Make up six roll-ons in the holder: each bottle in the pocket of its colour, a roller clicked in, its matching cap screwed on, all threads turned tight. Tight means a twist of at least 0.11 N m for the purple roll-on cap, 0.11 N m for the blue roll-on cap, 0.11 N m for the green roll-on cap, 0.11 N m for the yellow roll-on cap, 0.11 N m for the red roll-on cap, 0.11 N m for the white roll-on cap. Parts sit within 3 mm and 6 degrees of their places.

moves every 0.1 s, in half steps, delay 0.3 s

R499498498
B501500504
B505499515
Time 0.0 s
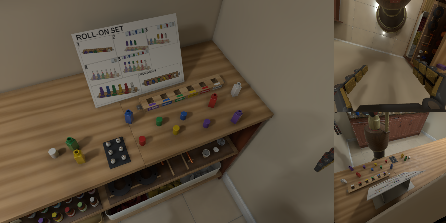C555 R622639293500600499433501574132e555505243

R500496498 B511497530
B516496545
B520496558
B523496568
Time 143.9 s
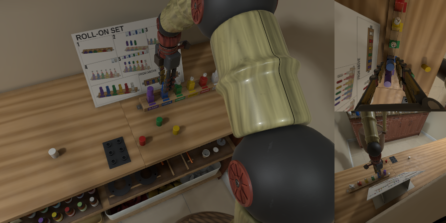C555 R509673405500600499565499424035e525540322

R501496496500480500500
hold
hold
hold
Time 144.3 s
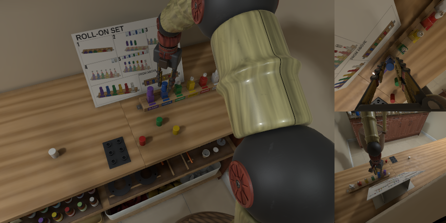C555 R509673405500600499594500465029e525539322

hold
R500496498500534500500
R500496498500570500500
R500496498500596500500
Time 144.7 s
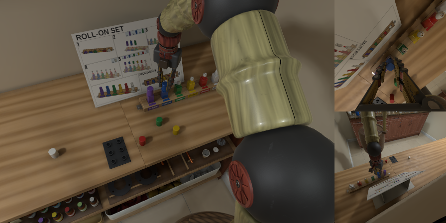C555 R509673405500600499594500466024e525539322

R500496498500606500500
R500496498500612500500
R502496499500614500500
R502496499500614500500
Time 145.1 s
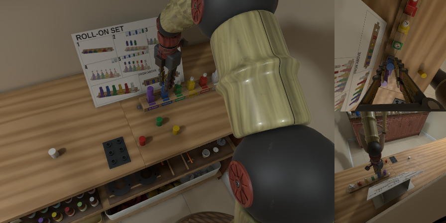C555 R509673405500600499565499424024e525539322

R502496499500614500500
R500496498500614500500
R501496496500614500500
R501496496500614500500
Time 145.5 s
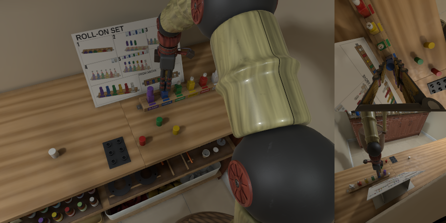C555 R509673405500600499500499400024e525540322

R503496497500614500500
R502496499500614500500
R500496498500614500500
R500496498498614500500
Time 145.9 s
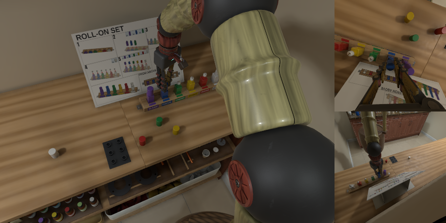C555 R509673405500600499420499439024e525539322

R501496496500614500500
R501498496500614500500
R501496496500614500500
R501496496498614500500
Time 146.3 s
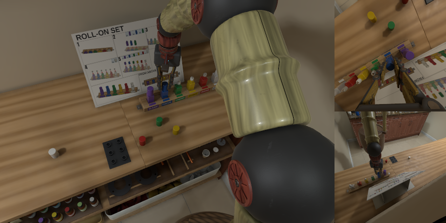C555 R509674405500600499401500517024e525540323

R501496496500614500500
R501496496500614500500
R501496496500612500511
R502496499500602500500
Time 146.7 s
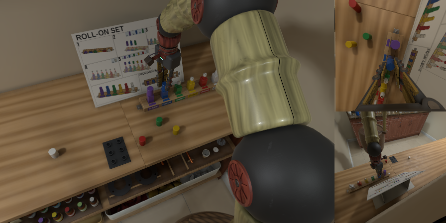C555 R509674405500600499444501583024e525539322

R502496499500586500500
R500496498500552502500
R501496496500516502500
R501498496500470500500
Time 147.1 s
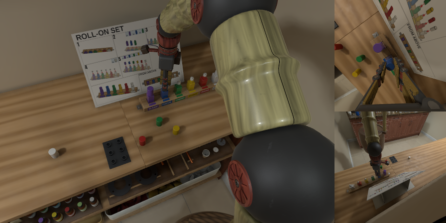C555 R509674405500600499517500599024e525539322

R501496496500432500500
R500496498500406500500
R502496499502392500500
R503496497502388500500
